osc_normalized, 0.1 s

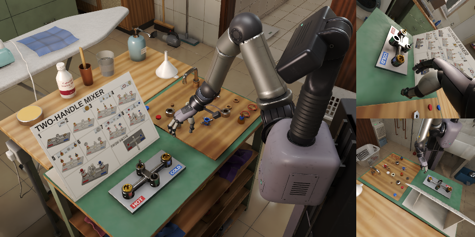R 373 -278 115, 7 3 -100, 93 37 7, 54, tips 13 6 105, 20 71 106, 5 73 105, -8 34 55. Base. Camera 302 625 1000, 7 -74 -67, -100 -9 -1

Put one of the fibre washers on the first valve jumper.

[-0.089, -0.107, -0.001, -0.013, 0.004, 0.001, -0.21, -0.006, -0.015, 0.000, 0.000, -0.009, 0.006, 0.000, 0.000, 0.000, 0.000, -0.001, 0.010, 0.000, 0.000, 0.000]
